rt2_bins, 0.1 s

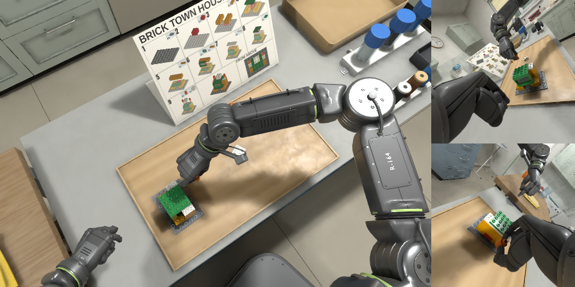R 506 -100 955, -1 0 -100, 16 99 0, 5, tips 14 26 90, 15 49 92, 6 38 52, -9 35 47, -18 35 42. L 527 137 976, 2 -32 -95, -32 89 -31, 0, tips 17 -37 67, 15 -40 104, 5 -37 62, -8 -34 55, -19 -32 50. Base. Camera 323 29 1733, 25 -28 -93, -73 -68 1

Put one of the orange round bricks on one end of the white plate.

0 134 136 126 130 128 127 255 128 128 128 128 128 128 128 128 128 128 128 128 128 128 128 128 128 128 128 128 128 255 128 128 128 128 128 128 128 128 128 128 128 128 128 128 128 128 128 128
